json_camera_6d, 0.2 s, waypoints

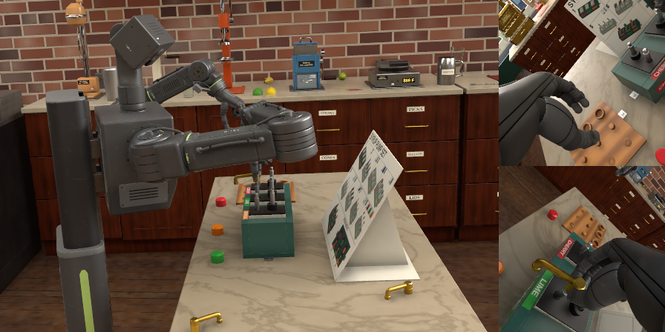R 18 23 1812, 3 97 25, 5 -25 97, 12, tips 13 26 105, 20 50 106, 5 50 105, -8 36 47, -18 35 43. L -47 -123 2073, 5 97 25, -96 -2 27, 33, tips 12 -17 105, 20 -62 105, 5 -62 105, -8 -34 55, -18 -33 50. Base. Camera 1448, -5 -97 -25
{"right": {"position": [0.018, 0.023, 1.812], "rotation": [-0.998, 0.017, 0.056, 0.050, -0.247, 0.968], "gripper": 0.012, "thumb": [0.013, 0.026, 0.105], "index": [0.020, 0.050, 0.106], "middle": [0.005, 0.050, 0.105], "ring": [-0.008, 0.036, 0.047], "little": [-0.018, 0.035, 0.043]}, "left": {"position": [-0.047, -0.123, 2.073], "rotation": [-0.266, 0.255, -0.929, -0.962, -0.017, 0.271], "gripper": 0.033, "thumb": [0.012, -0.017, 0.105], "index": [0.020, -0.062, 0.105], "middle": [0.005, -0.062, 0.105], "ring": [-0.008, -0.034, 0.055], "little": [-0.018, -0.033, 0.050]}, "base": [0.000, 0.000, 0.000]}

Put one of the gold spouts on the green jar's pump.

{"right": {"position": [0.019, 0.030, 1.813], "rotation": [-0.998, 0.017, 0.056, 0.050, -0.247, 0.968], "gripper": 0.000, "thumb": [0.014, 0.034, 0.103], "index": [0.019, 0.044, 0.103], "middle": [0.005, 0.048, 0.104], "ring": [-0.008, 0.036, 0.048], "little": [-0.018, 0.035, 0.043]}, "left": {"position": [-0.047, -0.123, 2.073], "rotation": [-0.266, 0.256, -0.929, -0.962, -0.017, 0.271], "gripper": 0.032, "thumb": [0.012, -0.017, 0.105], "index": [0.020, -0.062, 0.105], "middle": [0.005, -0.062, 0.105], "ring": [-0.009, -0.034, 0.055], "little": [-0.017, -0.033, 0.049]}, "base": [0.000, 0.000, 0.000]}
